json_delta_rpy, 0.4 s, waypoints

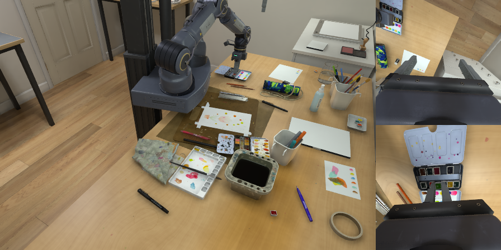R 295 299 768, -3 -10 -99, 26 96 -11, 14. L 395 578 1063, 0 0 -100, 0 100 0, 110. Base. Camera 342 -1070 1438, -19 75 -63, 97 25 1

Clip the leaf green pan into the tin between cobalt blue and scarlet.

{"right": {"position": {"x": 1.1, "y": -2.5, "z": -3.4}, "rotation": {"roll": 5.7, "pitch": -1.5, "yaw": -0.1}, "grip": 0.08}, "left": {"position": {"x": 0.4, "y": -0.2, "z": 0.4}, "rotation": {"roll": 0.1, "pitch": 0.0, "yaw": 0.0}}}
